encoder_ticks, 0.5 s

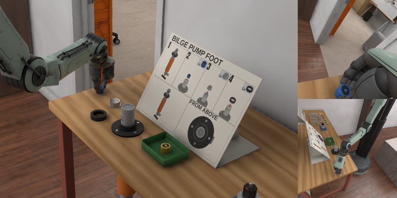R joints 8 25 64 15 -52 -23, 746 -37 30, 4 1 -100, 99 17 4, 23, tips 19 36 149, 31 78 151, 8 77 150, -13 48 76. Torso joints 779. Base. Camera -750 -735 918, 82 28 -50, 33 -94 3
2143,2330,2773,2213,1461,1784,23,19,36,149,31,78,151,8,77,150,-13,48,76,779,0,0,2048

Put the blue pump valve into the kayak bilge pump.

2149,2322,2942,2195,1305,1821,8,21,47,146,30,70,148,8,72,148,-13,49,70,779,0,0,2048
